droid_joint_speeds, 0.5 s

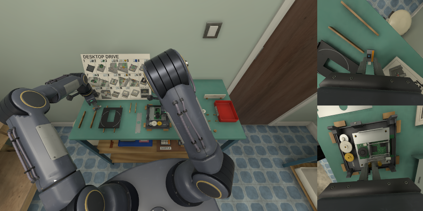R joints -41 55 -49 108 33 36 87, 445 -164 37, 1 0 -100, 95 -31 1, 10. L joints 10 60 10 61 -33 62 -59, 621 254 39, 0 1 -100, 94 34 0, 19. Torso joints 539. Base. Head -15 54. Camera 44 -18 722, 56 -15 -81, -26 -97 0

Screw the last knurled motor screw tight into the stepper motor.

[-0.07, 0.07, -0.10, 0.00, 0.15, 0.05, 0.38, 1.00, 0.00, 0.00, 0.00, 0.00, 0.00, 0.00, 0.00, 0.82, 0.000, 0.000, 0.000, 0.000, 0.00, 0.00]
